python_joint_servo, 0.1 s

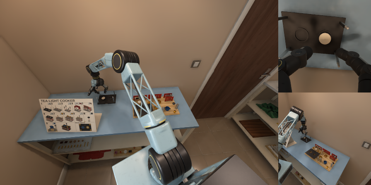R joints 4 57 27 69 -25 60 -45, 882 152 1002, -1 0 -100, 35 94 0, 47, tips 0 -37 176, 30 118 163, 0 34 178, -30 118 163. Torso joints 603. Base. Camera 13 165 1758, 63 -33 -70, -46 -89 0
arm.servo_j([0.064, 1.000, 0.463, 1.204, -0.445, 1.049, -0.779])
arm.gripper.move(0.047)
arm.move_thumb(0.000, -0.037, 0.176)
arm.move_index(0.030, 0.118, 0.163)
arm.move_middle(0.000, 0.034, 0.178)
arm.move_ring(-0.030, 0.118, 0.163)
torso.move(0.603)
base.move(0.000, 0.000, 0.000)

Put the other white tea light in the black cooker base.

arm.servo_j([0.064, 0.993, 0.465, 1.198, -0.440, 1.064, -0.782])
arm.move_thumb(0.000, -0.037, 0.175)
arm.move_index(0.030, 0.125, 0.157)
arm.move_ring(-0.030, 0.125, 0.157)
